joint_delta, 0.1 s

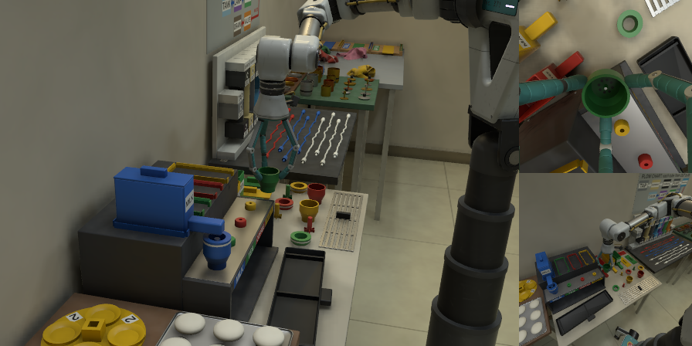R joints 78 59 -100 125 72 -77 -24, 459 -233 199, 0 0 -100, -6 100 0, 47, tips 0 -30 198, 26 16 199, -26 15 199. Torso joints 463. Base. Camera 765 1079 742, -20 -91 -37, -98 20 3

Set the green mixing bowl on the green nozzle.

R514404524448532473533485t500518495i477486492m523486492 B500500500
